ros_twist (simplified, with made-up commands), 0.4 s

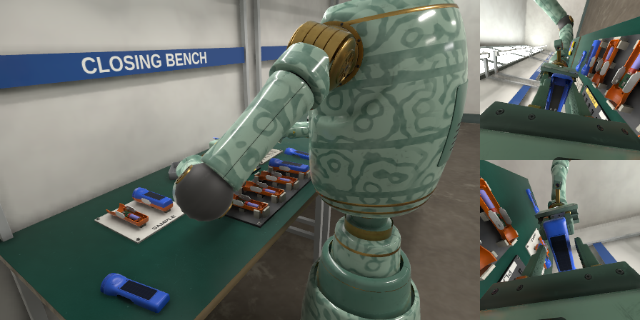R 397 65 168, 9 100 -1, 1 1 100, 56. L 369 86 169, -1 -100 0, -2 0 -100, 36. Base. Camera -137 771 452, 56 -75 -35, -81 -58 -5

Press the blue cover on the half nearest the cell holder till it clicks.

right_twist: {linear: {x: -0.001, y: 0.006, z: 0.000}, angular: {x: 0.00, y: 0.00, z: 0.00}}
right_gripper: {position: 0.056}
left_twist: {linear: {x: 0.000, y: 0.000, z: 0.000}, angular: {x: 0.00, y: 0.00, z: 0.00}}
left_gripper: {position: 0.028}
cmd_vel: {linear: {x: 0.000, y: 0.000}, angular: {z: 0.000}}
